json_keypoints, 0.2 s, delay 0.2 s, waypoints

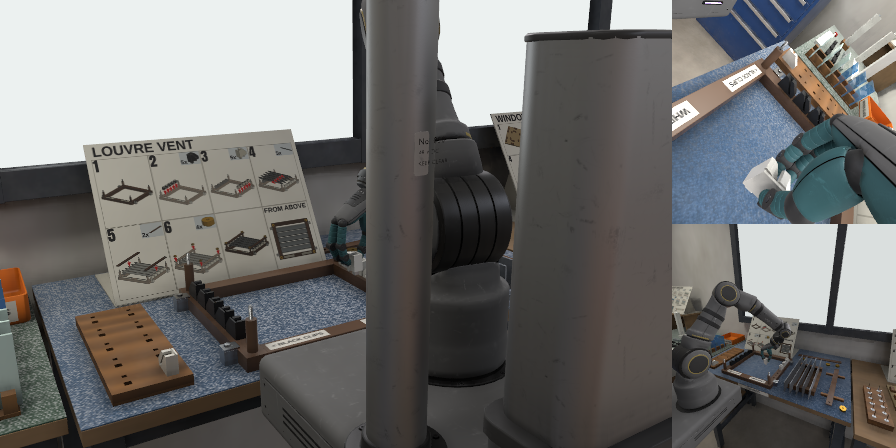R 406 -87 90, 0 0 -100, -1 100 0, 11, tips 13 28 104, 18 51 105, 4 51 105. Base. Camera -446 440 421, 83 -49 -26, -51 -86 -1
{"arm": {"points": [406.1, -87.3, 210.2, 406.5, -102.6, 90.1, 406.3, -71.5, 90.2], "thumb": [12.8, 27.6, 104.0], "index": [17.9, 51.1, 104.7], "middle": [4.1, 51.3, 105.2]}, "base": [0.0, 0.0, 0.000]}

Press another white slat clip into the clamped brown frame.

{"arm": {"points": [409.2, -149.0, 200.0, 409.4, -159.3, 80.0, 409.3, -139.3, 80.0], "thumb": [13.9, 42.5, 99.0], "index": [17.1, 41.1, 100.8], "middle": [4.2, 44.3, 101.9]}, "base": [0.4, 0.6, 0.000]}
